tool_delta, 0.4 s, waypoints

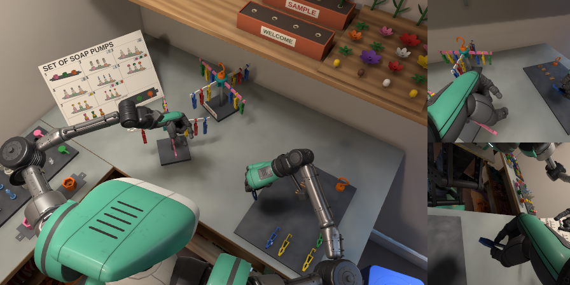R 125 1032 547, -11 97 21, -97 -5 -26, 3, tips 15 33 124, 16 59 125, 7 45 63, -10 42 56, -22 42 51. L -90 930 673, 47 83 -30, -53 -1 -85, 10, tips 15 -29 125, 15 -65 126, 6 -43 74, -10 -40 66, -21 -39 60. Base. Camera 1181, 0 82 58, 100 0 0

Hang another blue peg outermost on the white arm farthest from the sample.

R434578476496471449497t502511497i502489496m500500500r500500500l501500500 L562498546491524531501t500500500i500500500m500500500r500500499l501500499 B500500500
